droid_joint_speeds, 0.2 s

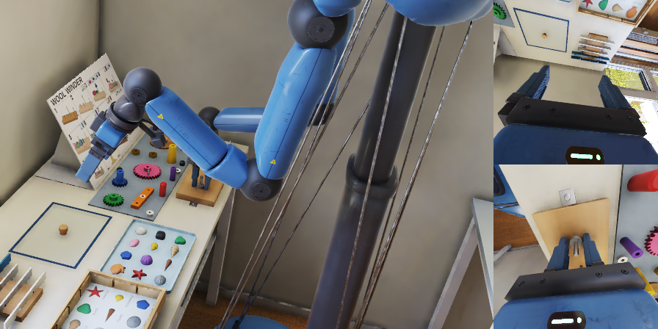R joints 4 -10 86 0 -75 86, 348 -233 35, 0 0 -100, 100 0 0, 30. L joints 13 2 129 6 -106 -10, 482 285 356, 43 0 -90, 0 100 0, 94. Torso joints 815. Base. Camera 31 1371 1071, 10 -86 -50, -97 -20 15

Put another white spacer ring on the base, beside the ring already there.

[0.00, -0.03, 0.14, 0.00, -0.11, 0.00, 0.62, 0.00, 0.00, 0.00, 0.00, 0.00, 0.00, 0.00, 0.000, 0.000, 0.000, 0.00]
